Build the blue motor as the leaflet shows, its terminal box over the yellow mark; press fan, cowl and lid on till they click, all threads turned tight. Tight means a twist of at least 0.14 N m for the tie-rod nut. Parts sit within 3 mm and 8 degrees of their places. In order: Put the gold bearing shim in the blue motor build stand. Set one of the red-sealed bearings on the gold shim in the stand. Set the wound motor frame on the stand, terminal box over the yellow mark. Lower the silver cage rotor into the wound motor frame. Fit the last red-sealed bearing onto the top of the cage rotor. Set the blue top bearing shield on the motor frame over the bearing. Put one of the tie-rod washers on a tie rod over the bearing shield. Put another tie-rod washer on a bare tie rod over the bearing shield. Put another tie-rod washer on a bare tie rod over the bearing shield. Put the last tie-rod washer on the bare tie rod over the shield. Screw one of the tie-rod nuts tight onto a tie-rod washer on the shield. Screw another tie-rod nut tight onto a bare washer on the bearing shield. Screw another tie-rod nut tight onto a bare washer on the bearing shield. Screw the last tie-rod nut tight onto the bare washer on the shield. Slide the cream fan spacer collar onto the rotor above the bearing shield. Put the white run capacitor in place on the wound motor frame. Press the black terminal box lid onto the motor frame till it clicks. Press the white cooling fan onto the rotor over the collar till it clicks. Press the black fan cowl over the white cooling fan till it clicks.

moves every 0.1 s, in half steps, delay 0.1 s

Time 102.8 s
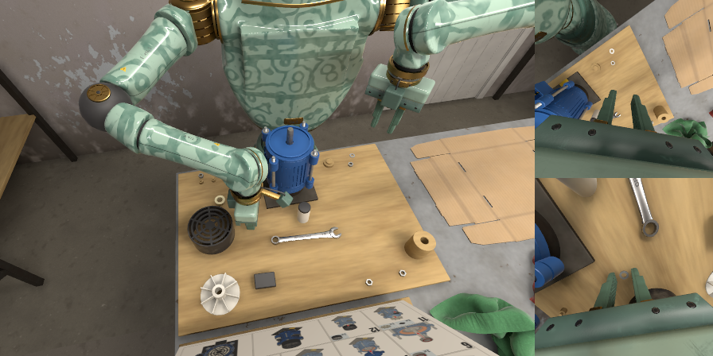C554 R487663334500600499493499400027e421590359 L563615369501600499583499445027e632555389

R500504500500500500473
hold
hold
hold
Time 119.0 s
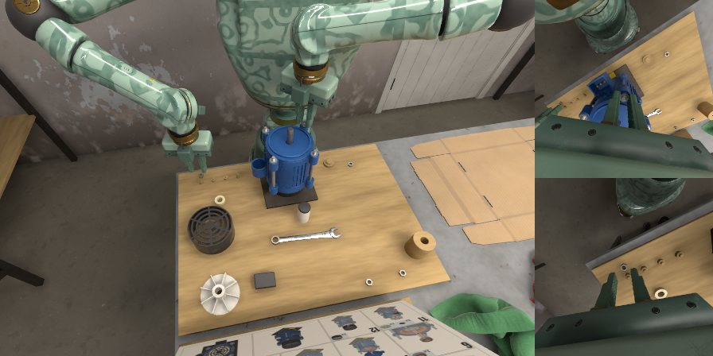C554 R449655369501600499600499496025e391562391 L520620377500600499583499445015e590549368

hold
hold
L500500500500500500510
L500500500500500500508
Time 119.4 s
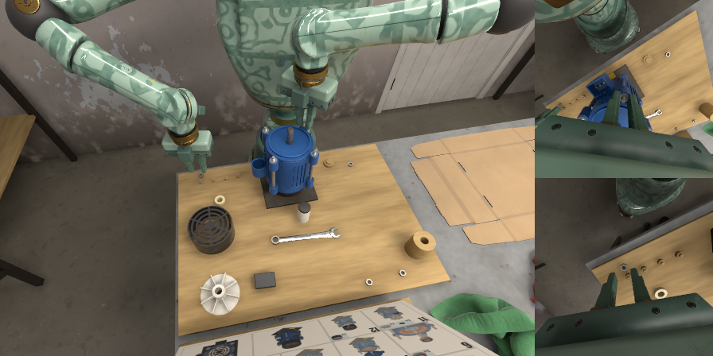C554 R449655369501600499600499496025e391562391 L520621378500600499583499445016e590549368

hold
hold
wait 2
R501522503 L502470501
R503542503 L506444502500496500503
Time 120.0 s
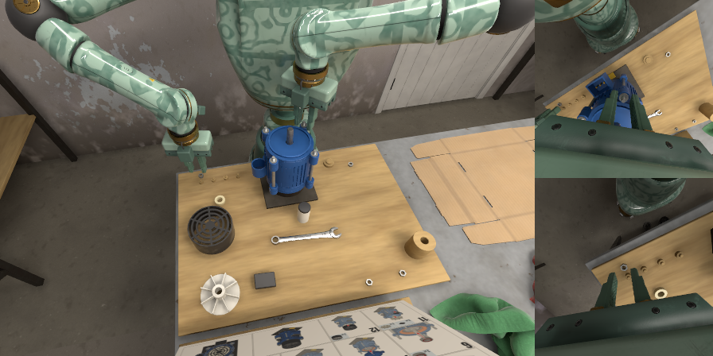C554 R449657369501600499600499496025e392563390 L520619377500600499583499445023e590547368

R503540503 L524444504500478500500
R501528503 L550460506500456500500
R502514501 L579500508501432498500
R502504501500500500475 L596538508501416498500
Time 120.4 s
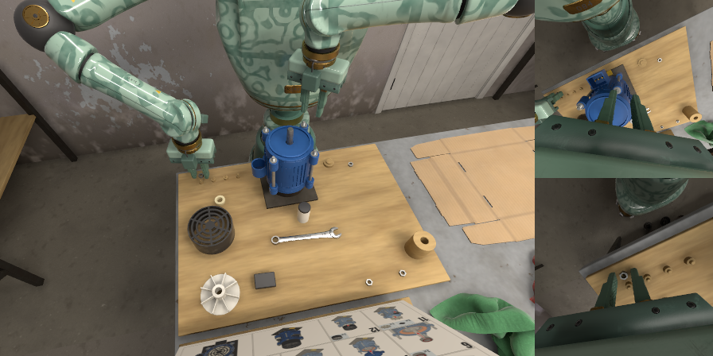C554 R450663370500600499600500496025e394566389 L527610378500600498594500466026e601544371

L600564510500412500500
L598574509500414500500
L594580510501416498500
L589582510501420498500
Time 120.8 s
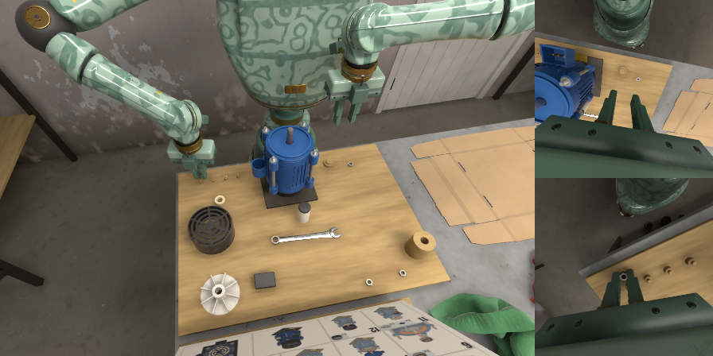C554 R450663370500600499600500496012e394566389 L549625380500600499595501530026e623558382

L587584511499424497500
L580580510498428499500
L564566508498442499500
L546546504499460497500
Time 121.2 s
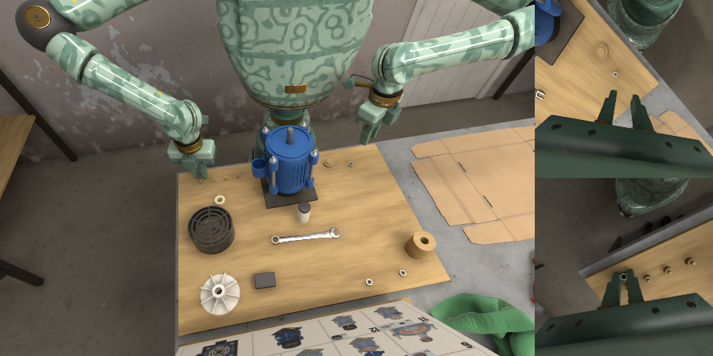C554 R450663370500600499600500496012e394566389 L567643382500600499564501577026e636569397

R499504502 L523524501501480498500
L506506501500494500500
hold
hold
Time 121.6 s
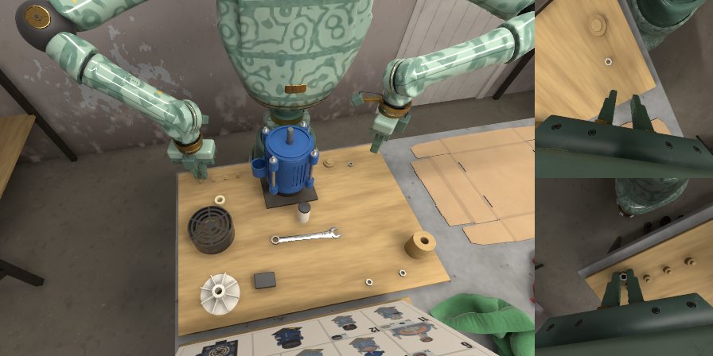C554 R450663370500600499600500496012e394566389 L572647382501600499553500585026e638570400

hold
hold
R499478502
R502450501
R509418499500498500500
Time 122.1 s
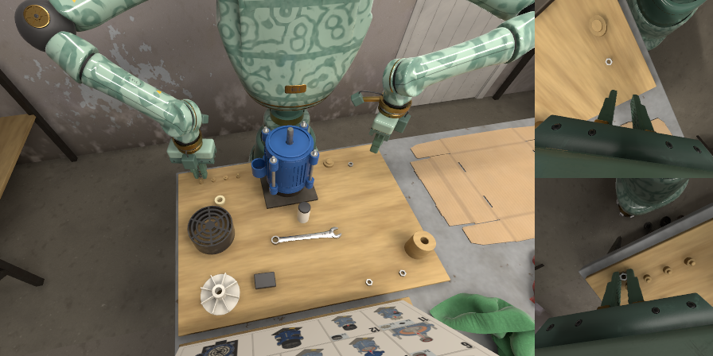C554 R450660370501600499600499496012e392564390 L571647382501600499553500585026e638570400

R519398497500496500500
R531392494500494500500
R543396492501492503500
R555402489501488503500e533446458
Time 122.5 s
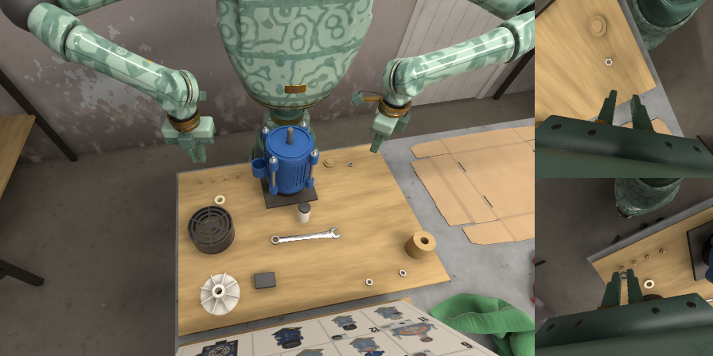C554 R455639369501600498600499499012e392554390 L571647382501600499553500585026e638570400

R567408485502486501500e545448450 Le500492496
R579418484500486500500e557456444
R586426482500484500500
R593436481500482500500
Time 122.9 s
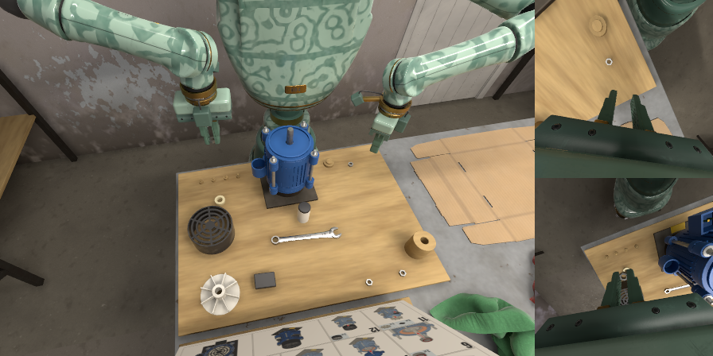C554 R473618365500600499599500511012e404544377 L571647382501600499553500585026e638569400

R600446480501480498500
R603456478501480498500
R604464479500480500500
R609476479500478500500
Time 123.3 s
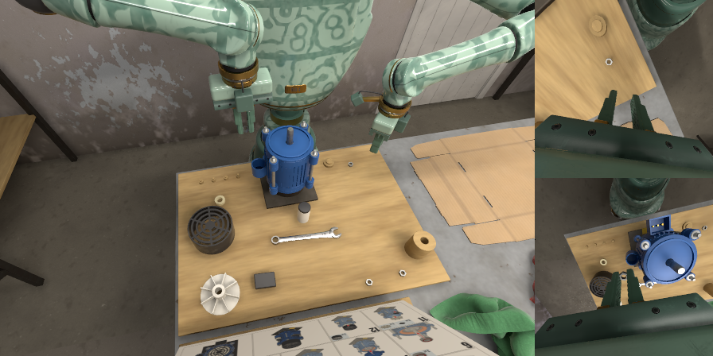C554 R495607360500600499597500526012e425537366 L571647382501600499553500585026e638569400

R612486476499478497500
R610504477499480497500
R600520480498480499500
R572534485498486499500
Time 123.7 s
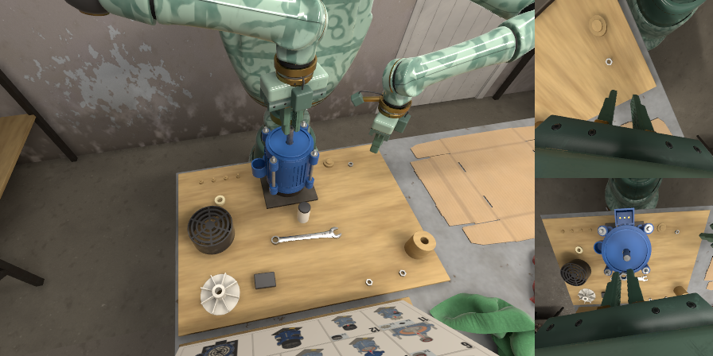C554 R516607356500600500592500539012e448537360 L572647382501600499553500585026e638569400

R539538490499492497500
R515528496
hold
R498502499
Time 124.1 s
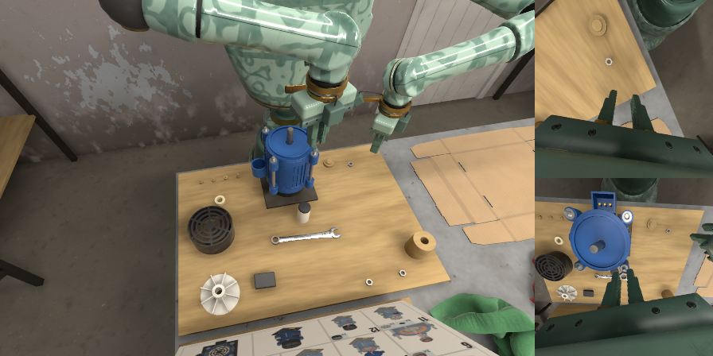C554 R524613354501600499590500544012e454541359 L571647382501600499553500585026e638569400

hold
L500500500
hold
hold
hold
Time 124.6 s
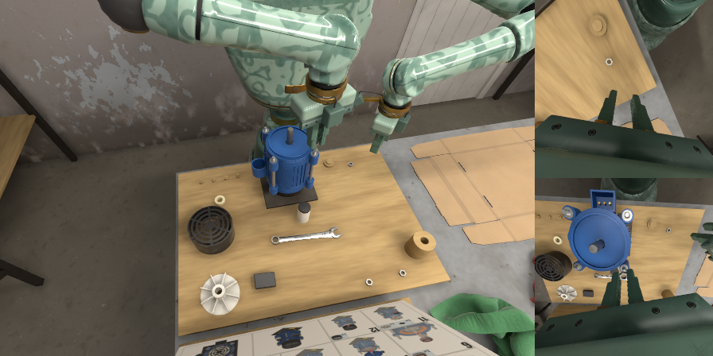C554 R524613354501600499590500544012e454541359 L572647382501600499553500585026e638569400

hold
hold
hold
R499500502
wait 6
R503512499
R503526497499500502500
R503526497
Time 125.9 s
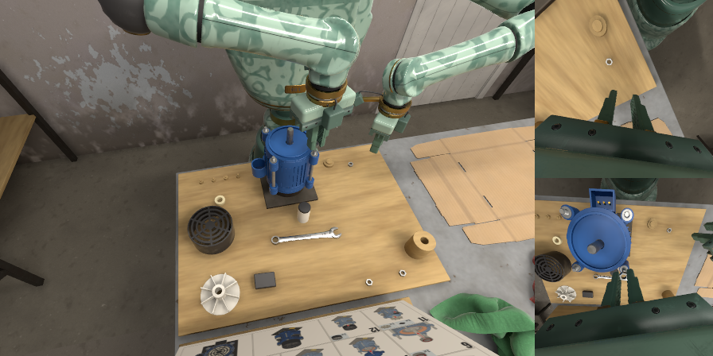C554 R524616354500600499590500544012e455543358 L571647382501600499553500585026e638569400

R502518501
R499514502
R499514502
R500510500
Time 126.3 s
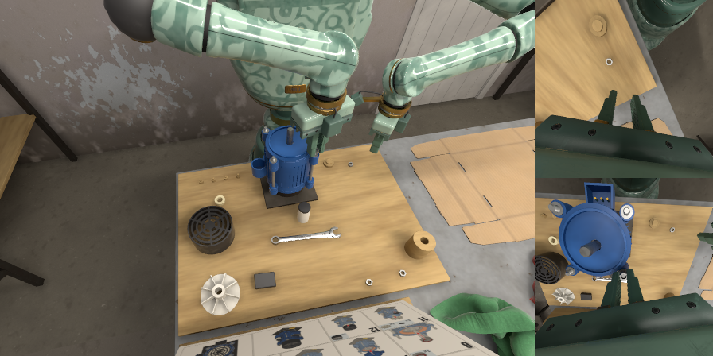C554 R524620354500600499590501544012e455545358 L571647382501600499553500585026e638569400

hold
hold
R501502503500546500500
R501502503500594500500
R503502503500612500500
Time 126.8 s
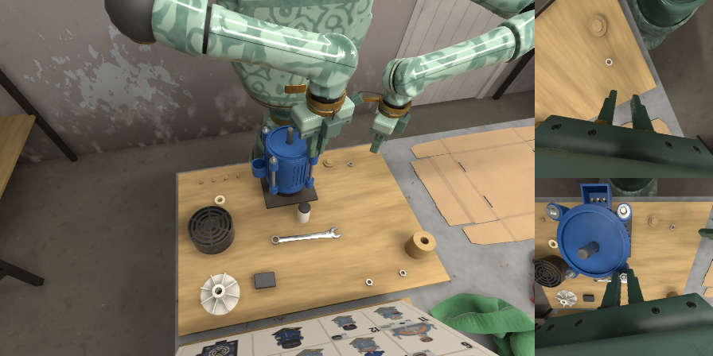C554 R524620354500600499598501522012e455546358 L571647382501600499553500585026e638569400

R503502503500614500500
R503502503499612497500e490530498
R504502502499612497500
R504502502500614500500
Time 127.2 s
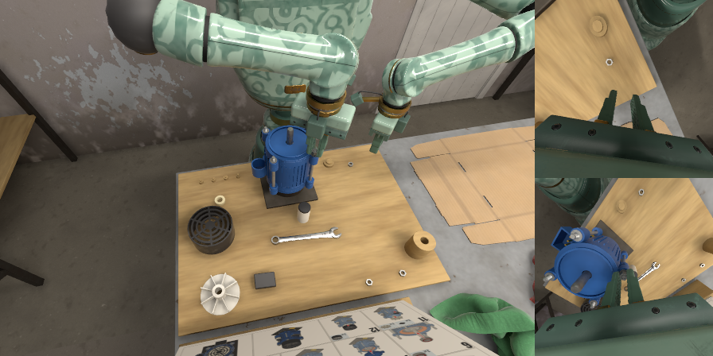C554 R524620354500600499581500441012e454551358 L571647382501600499553500585026e638570400

R504502502500614500500
R504500502499614497500e496534500
R504500502499614497500
R504500502498614499500
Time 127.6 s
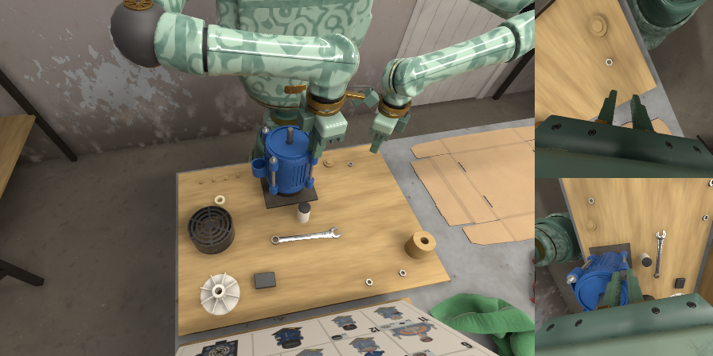C554 R524620354499600500509500400012e453557358 L571647382501600499553500585026e638569400

R504500500498614499500
R504500500498614499500
R504500500498612499500e498538504
R504500500498612499500
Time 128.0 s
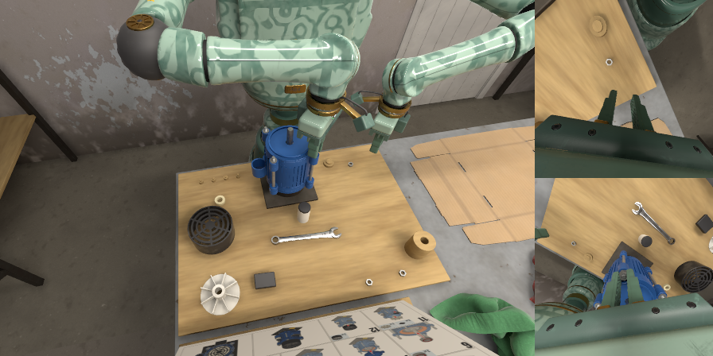C554 R524620354499600500431499428012e453564358 L571647382501600499553500585026e638569400

R504500500499614497500
R504500500498614499500
R504500500498614499500
R504500500498614499500
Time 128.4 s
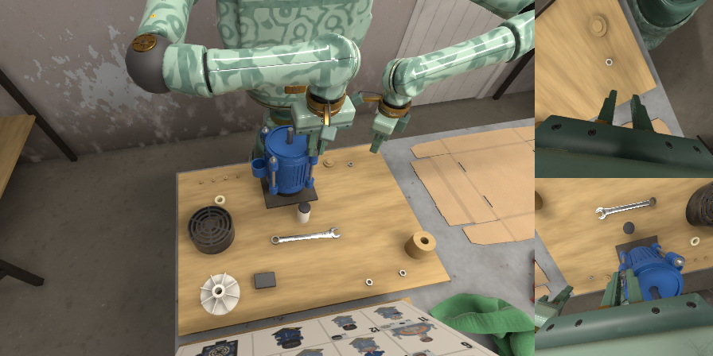C554 R524620354499600500401499515012e453570359 L571647382501600499553500585026e638569400

R504500500496614498500e500514504
R504500500496614498500e497500501
R503500499499614497500e500502500
R502500501499614497500e500504500
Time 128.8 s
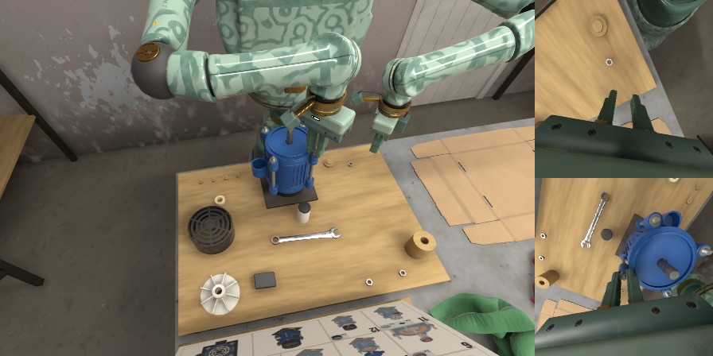C554 R524620354499600499437500578012e453572360 L571647382501600499553500585026e638569400

R502500501498606499500
R502500501498566499500
R502498501501524498500
hold
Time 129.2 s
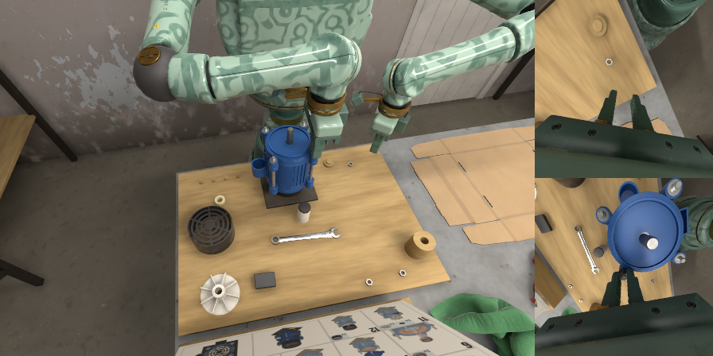C554 R524620354499600499493501600012e453574360 L571647382501600499553500585026e638569400

hold
R502498501500500500510
R502498501500500500507
R501500503
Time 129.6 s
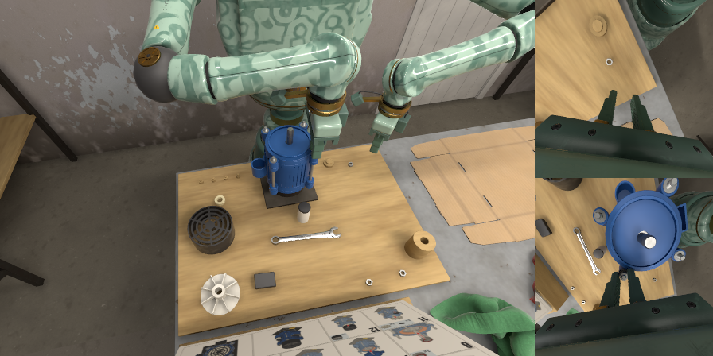C554 R525620354499600499494501600021e453574360 L572647382501600499553500585026e638569400

hold
R499498502500474500500
R500496500500428500500
R500496500500396500500
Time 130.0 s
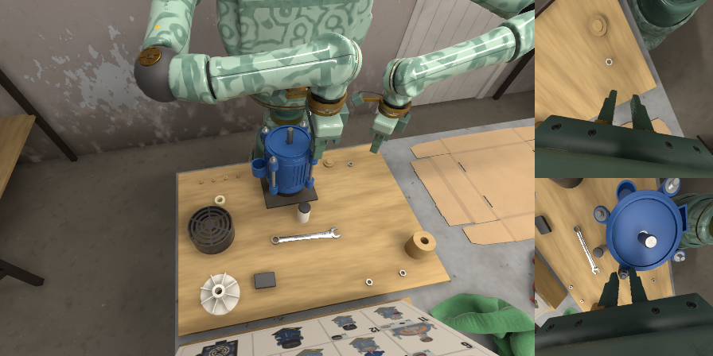C554 R525620354500600499479501598019e453572360 L572647382501600499553500585026e638569400

R496498500500386500500
R497498501500384500500
R500498500500384500500
R502498501500386500500
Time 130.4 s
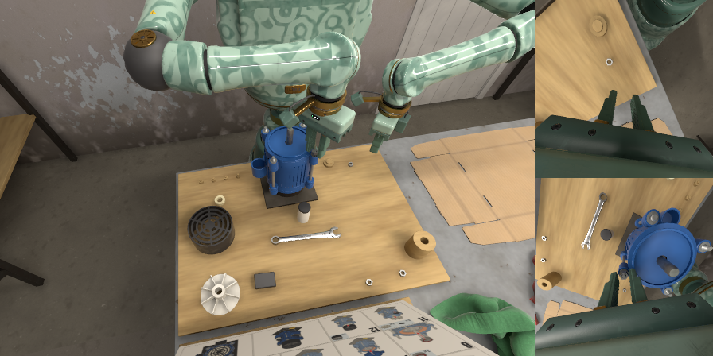C554 R524620354500600499412500548019e453564358 L571647382501600499553500585026e638569400

R500498500500386500500
R498498499502386501500
R499500502502386501500
R501500503501384498500
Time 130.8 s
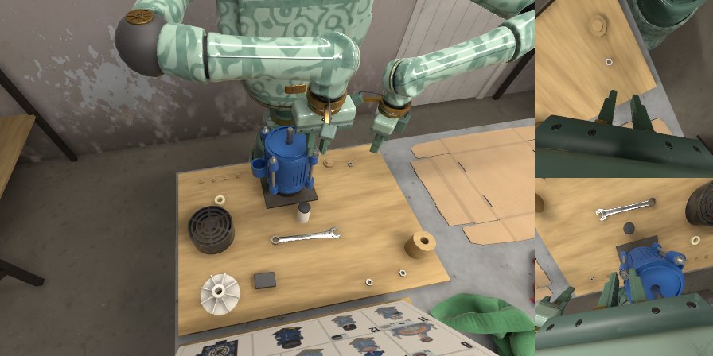C554 R525620354499600499411499454019e453556358 L571647382501600499553500585026e638569400

R500498500501384498500e500480500
R498498499500386500500
R499500502500386500500
R499500502500384500500
